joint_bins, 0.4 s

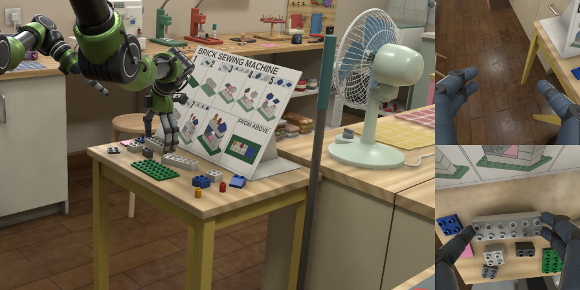R joints -30 27 57 36 -66 112, 552 123 808, 0 -1 -100, -3 -100 1, 89, tips 0 -54 145, 12 53 147, -12 53 147. L joints 44 7 91 55 -107 21, 538 421 905, 74 -14 -66, -29 -95 -13, 83, tips 0 51 145, 12 -49 147, -12 -49 147. Torso joints 678. Base. Camera -342 -1149 1323, 62 72 -32, 77 -64 6

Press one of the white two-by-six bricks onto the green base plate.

131 113 168 123 106 141 151 128 128 128 128 128 128 128 128 128 128 128 128 128 128 128 169 128 128 128 128 128 128 128 128 128 128 128 128 128
